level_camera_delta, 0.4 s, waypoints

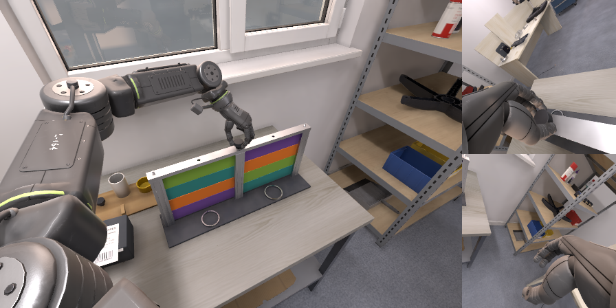R 528 277 98, 0 100 -1, 48 1 88, 40, tips 13 12 105, 20 66 105, 5 65 105, -8 34 55, -18 33 50. L 21 410 516, 0 100 0, -95 1 32, 20, tips 20 -23 104, 21 -57 106, 4 -55 105, -8 -36 47, -18 -35 43. Base. Head 34 41. Camera 668, 0 66 75, 100 0 0

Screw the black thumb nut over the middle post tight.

R500500500500500500501t500500500i500500500m500500500r500500500l500500499 L499501499500501500506t499503500i500496500m500496500r500501500l500500500 E500500
